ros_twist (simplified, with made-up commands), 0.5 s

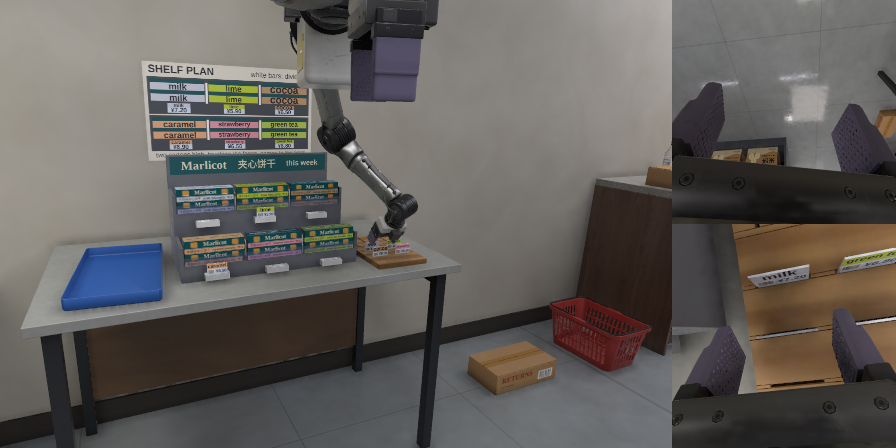R -224 -410 84, 19 -62 -76, -96 -29 -1, 76. L 48 623 545, 0 0 -100, 0 -100 0, 94. Base. Camera 152 1077 529, -14 -96 -25, -99 13 3

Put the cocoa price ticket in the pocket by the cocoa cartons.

right_twist: {linear: {x: 0.001, y: 0.000, z: -0.020}, angular: {x: 0.00, y: 0.00, z: 0.00}}
right_gripper: {position: 0.076}
left_twist: {linear: {x: 0.000, y: 0.000, z: 0.000}, angular: {x: 0.00, y: 0.00, z: 0.00}}
left_gripper: {position: 0.094}
cmd_vel: {linear: {x: 0.000, y: 0.000}, angular: {z: 0.000}}
